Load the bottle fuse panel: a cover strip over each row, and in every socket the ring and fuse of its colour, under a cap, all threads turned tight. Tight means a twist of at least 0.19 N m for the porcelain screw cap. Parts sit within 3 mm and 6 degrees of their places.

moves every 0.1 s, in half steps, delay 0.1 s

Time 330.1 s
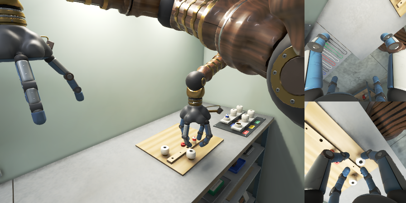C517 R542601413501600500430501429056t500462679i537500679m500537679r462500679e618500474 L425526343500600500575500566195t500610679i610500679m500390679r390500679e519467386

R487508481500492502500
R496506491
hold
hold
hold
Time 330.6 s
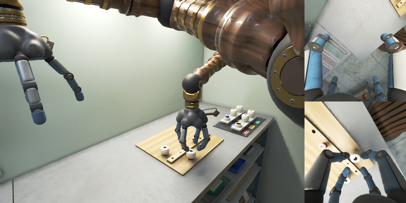C517 R539602410501600500434501425056t500462679i537500679m500537679r462500679e615501474 L425526343500600500575500566195t500610679i610500679m500390679r390500679e519467386

hold
hold
R502500498
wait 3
R500506498
R498516498
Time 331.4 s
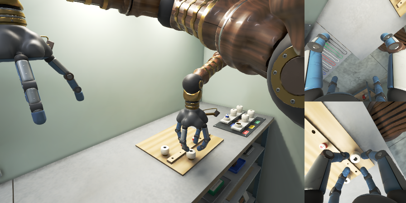C517 R539603410500600500434500425056t500462679i537500679m500537679r462500679e615502474 L425526343500600500575500566195t500610679i610500679m500390679r390500679e519467386

R498528498e490514498
R500534498
R500532498
R502526498
R502516498
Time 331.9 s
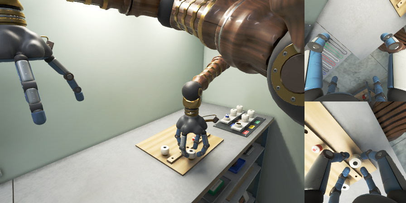C517 R539611410501600500434500425056t500462679i537500679m500537679r462500679e614507474 L425526343500600500575500566195t500610679i610500679m500390679r390500679e519467386

R502510498
R500504498
hold
Rt500504500i497500500m500497500r502500500
Rt500509500i491500500m500491500r508500500
Rt500512500i489500500m500489500r512500500
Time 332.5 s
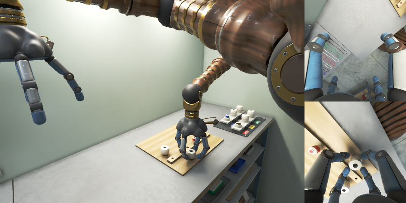C517 R539613410500600500434500425052t500464679i536500679m500536679r463500679e614508474 L425526343500600500575500566195t500610679i610500679m500390679r390500679e519467386

Rt500504498i494500498m500494498r506500498
Rt500501500i498500500m500498500r501500500
Rt500505498i495500498m500495498r504500498
Rt500510497i488500495m500488495r511500496
Rt500513495i483500492m500483492r516500493
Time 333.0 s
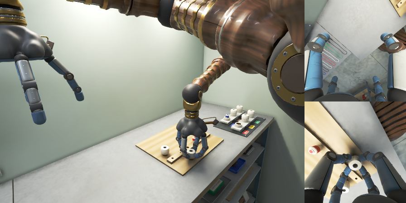C517 R539613410500600500434500425038t500472679i529500679m500529679r471500678e614508474 L425526343500600500575500566195t500610679i610500679m500390679r390500679e519467386

Rt500510496i487500494m500486494r512500495
Ri487500494r512500495
Rm500486494
Ri486500493m500485493r513500494
Rt500510495
Rm500484493r514500494
R502488500i485499494
